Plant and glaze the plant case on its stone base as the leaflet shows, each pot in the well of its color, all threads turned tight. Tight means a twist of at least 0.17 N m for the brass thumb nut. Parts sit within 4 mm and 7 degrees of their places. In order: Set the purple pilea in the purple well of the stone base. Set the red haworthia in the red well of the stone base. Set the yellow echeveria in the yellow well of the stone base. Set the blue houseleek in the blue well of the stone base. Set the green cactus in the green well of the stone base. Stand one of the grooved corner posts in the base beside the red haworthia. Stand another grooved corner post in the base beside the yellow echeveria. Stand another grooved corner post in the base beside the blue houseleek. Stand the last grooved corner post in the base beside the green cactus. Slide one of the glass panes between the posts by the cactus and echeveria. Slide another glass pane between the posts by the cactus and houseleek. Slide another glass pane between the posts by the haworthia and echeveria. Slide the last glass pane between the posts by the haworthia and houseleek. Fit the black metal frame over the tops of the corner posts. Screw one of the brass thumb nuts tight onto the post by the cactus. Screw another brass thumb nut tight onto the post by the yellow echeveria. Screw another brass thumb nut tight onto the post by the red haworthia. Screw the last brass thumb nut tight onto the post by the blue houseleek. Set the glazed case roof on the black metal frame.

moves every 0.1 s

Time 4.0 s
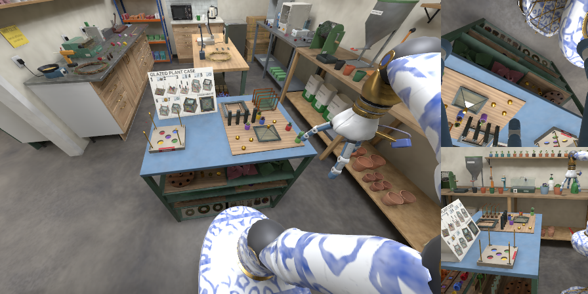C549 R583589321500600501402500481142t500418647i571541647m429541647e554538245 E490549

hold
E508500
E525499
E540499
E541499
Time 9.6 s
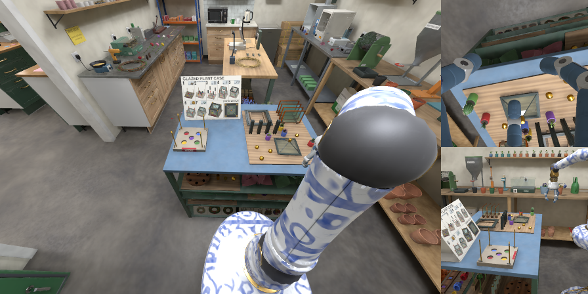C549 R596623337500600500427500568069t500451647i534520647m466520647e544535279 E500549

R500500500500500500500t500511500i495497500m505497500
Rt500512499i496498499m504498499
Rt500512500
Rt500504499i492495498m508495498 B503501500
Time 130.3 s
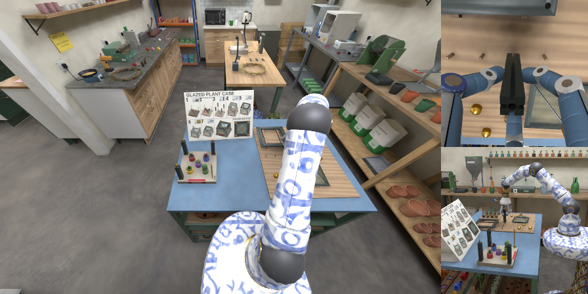C549 R595652384500600505590502456017t500479646i514508646m489506645e553559319 E500549

R491459497499484499500t500507498
R481455494499476499500t500508497i491494495m508496496
R471459490499470499500i490493495m509495495
R464466486499467499500t500509496i489492494
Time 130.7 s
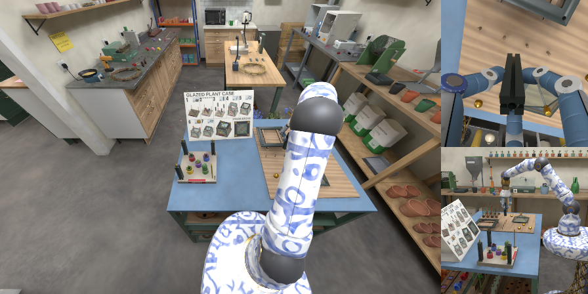C549 R588636382500600504599501486016t500480646i514508646m490506646e550550311 E500549

R459474485498465499500
R457481485498464499500
R458486486498464499500
R459490486498464500500
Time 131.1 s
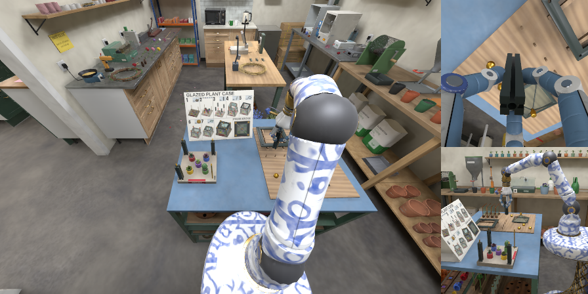C549 R568626375501600502590498544016t500480646i513508646m490506646e544542300 E500549

R459492486498464500500
R460494486499465500500
R461494486499465500500
R461494486498465500500
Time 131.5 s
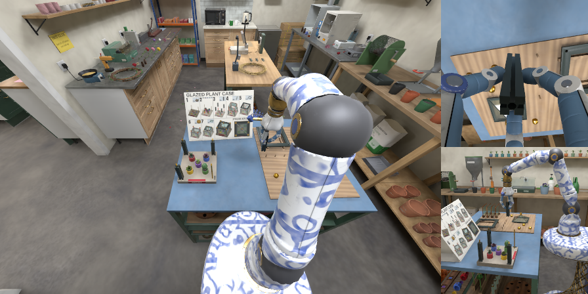C549 R551624368501600501555498584016t500480646i513508646m490506646e540538291 E500549

R461494486498465501500
R461494486498465501500
R461494486498465501500
R460494487498465501500
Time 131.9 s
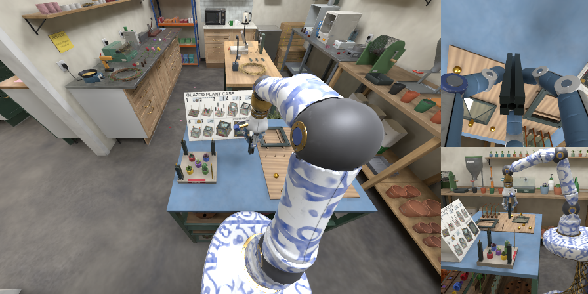C549 R536622363501600500512500599016t500480646i513508646m490506646e537536285 E500549

R460494486498465501500
R459494485498465501500
R457494485499465501500i490491494m508495496
R455494485499465501500
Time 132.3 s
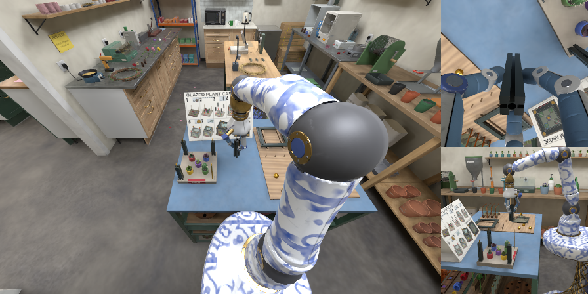C549 R515619356501600498454502589016t500480646i513508646m490506646e535535281 E500549

R453493484498466502500
R452493483498467502500
R455495484498471502500
R461498486499478501500
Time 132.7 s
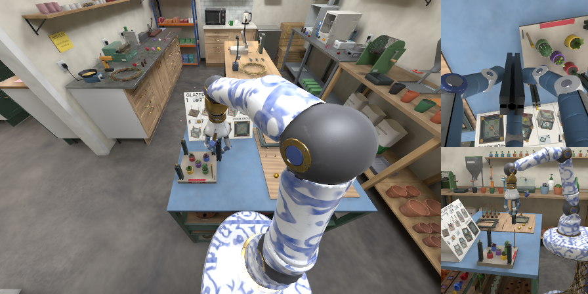C549 R495617348501600496419503559016t500480646i513508646m490505646e532535280 E500549

R473503491499485501500
R487508495499491501500
R495509498500496501500
hold
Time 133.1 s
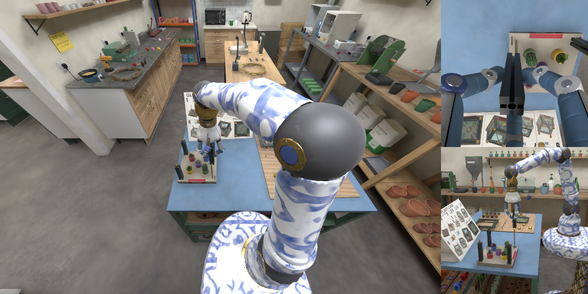C549 R489620346501600496413503548016t500480646i513508646m490505646e530536281 E500549

hold
hold
hold
hold
R499502501499498500500t499510495i490491493m507495496
